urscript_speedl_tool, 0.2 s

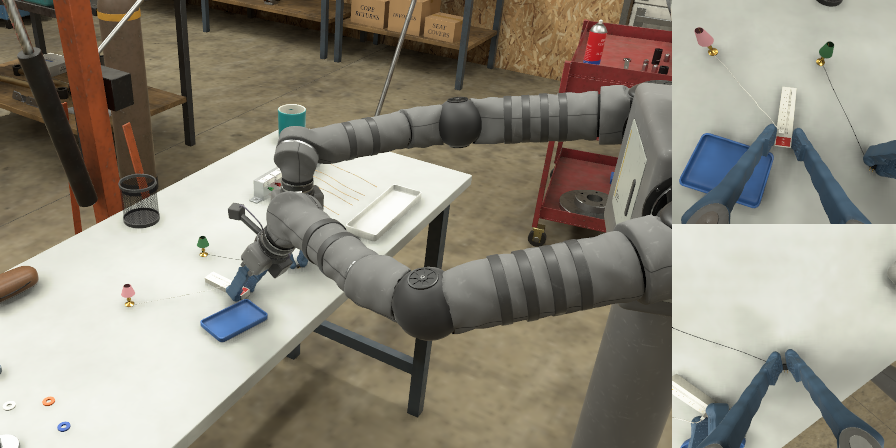R -54 816 1247, 0 100 0, 95 0 32, 6. L -156 808 1131, -43 84 33, 61 0 79, 23. Camera 829, 2 50 86, 100 -3 0

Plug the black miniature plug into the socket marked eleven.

speedl(in_tool([0.000, 0.000, 0.000, 0.00, 0.00, 0.00]), a=5) # right
rq_move(246) # right
speedl(in_tool([0.003, 0.000, 0.004, -0.01, -0.31, -0.05]), a=5) # left
rq_move(176) # left
